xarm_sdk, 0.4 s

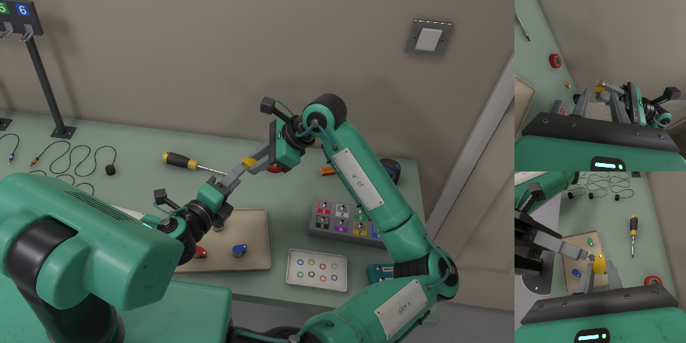R 547 -143 217, 2 63 -78, 99 10 11, 23. L 506 -110 214, 91 -42 -4, -7 -23 97, 36. Camera -154 -211 961, 67 6 -74, 13 -99 4
right.set_servo_cartesian([547.2, -143.1, 217.4, 172.2, -38.1, 100.8])
right.set_gripper_position(180)
left.set_servo_cartesian([506.0, -109.8, 214.4, 92.2, -14.0, 64.5])
left.set_gripper_position(281)

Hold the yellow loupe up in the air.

right.set_servo_cartesian([547.4, -143.2, 217.0, 172.3, -38.0, 100.7])
right.set_gripper_position(118)
left.set_servo_cartesian([521.6, -113.0, 215.4, 92.0, -13.6, 64.0])
